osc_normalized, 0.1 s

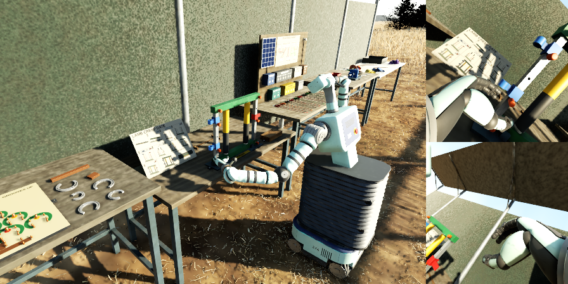R 375 -330 467, 56 69 -47, 39 27 88, 33, tips 13 16 104, 20 62 105, 5 62 105. L 526 581 128, 49 -87 -1, -87 -49 -7, 50, tips 12 -8 105, 20 -70 105, 5 -70 105. Base. Camera -468 1649 883, 65 -64 -41, -71 -70 -2

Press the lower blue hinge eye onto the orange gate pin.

[0.000, 0.000, 0.000, 0.000, 0.000, 0.000, 0.18, 0.000, 0.000, 0.000, 0.000, 0.000, 0.000, 0.000, 0.000, 0.000, -0.005, 0.003, 0.003, 0.000, 0.000, 0.000, -0.24, 0.000, 0.000, 0.000, 0.000, 0.000, 0.000, 0.000, 0.000, 0.000, 0.000, 0.000, 0.000]
